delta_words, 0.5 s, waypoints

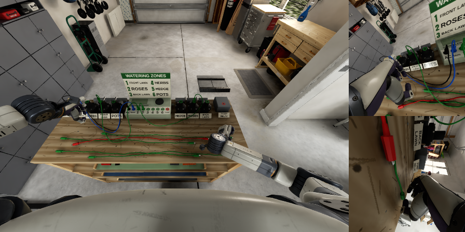R 335 627 317, 79 61 -2, 3 0 100, 10, tips 17 29 106, 18 65 108, 7 44 74, -10 40 66, -22 39 60. L -451 476 350, 10 99 4, 37 0 -93, 10, tips 17 -29 106, 17 -65 108, 6 -43 74, -10 -40 66, -22 -39 59. Base. Head 0 53. Camera 1524, 0 80 60, 100 0 0

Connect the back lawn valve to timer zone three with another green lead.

R down 18 tipaway 0 close 7t500505500i500495500m500500500r500500500l500501500 L right 0t500500500i500500500m500500500r500500500l501500499 B500500500
